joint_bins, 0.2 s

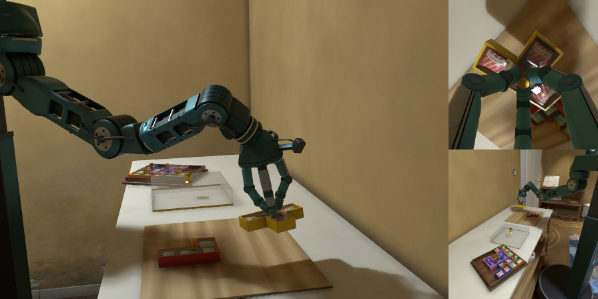R joints 10 59 54 36 -77 127, 735 -38 931, 21 5 -98, -70 -69 -19, 8, tips 0 -12 151, 11 6 152, -11 6 152. Torso joints 583. Base. Camera 923 -906 1214, -31 93 -18, 95 31 -3

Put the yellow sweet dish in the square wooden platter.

130 140 121 143 97 84 0 128 128 128 128 128 128 128 128 128 128 128 128 128
